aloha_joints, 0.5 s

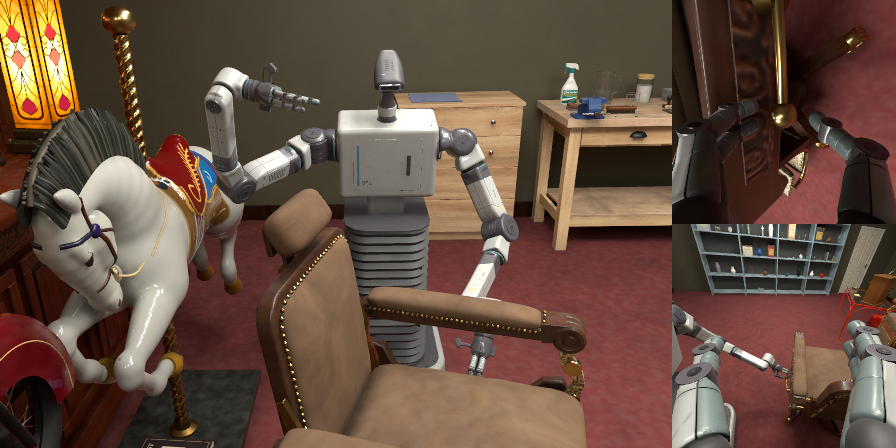R joints 80 46 -10 89 -60 87 -125, 521 -237 1357, 21 96 -20, 97 -19 13, 126, tips 0 -75 146, 12 74 147, -12 74 147. L joints 29 27 -41 77 27 -33 14, 689 230 543, 61 -28 -74, -71 22 -67, 53, tips 0 36 146, 12 -35 146, -12 -35 146. Torso joints 173. Camera 2113 -98 1648, -93 -4 -38, -3 100 -3
[0.507, 0.474, -0.714, 1.348, 0.463, -0.577, 0.237, 0.42, 0.000, 0.036, 0.146, 0.012, -0.035, 0.146, -0.012, -0.035, 0.146, 1.404, 0.805, -0.181, 1.558, -1.043, 1.527, -2.185, 1.00, 0.000, -0.075, 0.146, 0.012, 0.074, 0.147, -0.012, 0.074, 0.147, 0.173]

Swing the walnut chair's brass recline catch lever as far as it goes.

[0.534, 0.437, -0.726, 1.269, 0.463, -0.540, 0.216, 0.06, 0.000, 0.018, 0.145, 0.012, -0.018, 0.146, -0.012, -0.018, 0.146, 1.404, 0.806, -0.180, 1.559, -1.043, 1.527, -2.185, 1.00, 0.000, -0.075, 0.146, 0.012, 0.074, 0.147, -0.012, 0.074, 0.147, 0.173]
